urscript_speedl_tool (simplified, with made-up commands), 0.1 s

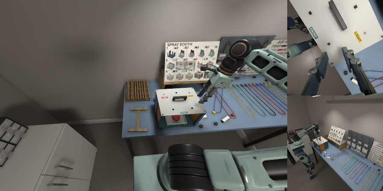R 329 449 383, -12 99 3, 18 0 98, 41. Base. Head -5 49. Camera 728, 0 75 66, 100 0 0

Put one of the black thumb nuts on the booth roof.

speedl(in_tool([-0.221, -0.054, 0.005, -0.06, 0.20, 0.57]), a=5)
rq_move(180)
set_base([0.000, 0.000, 0.00])
set_head([0.00, 0.00])
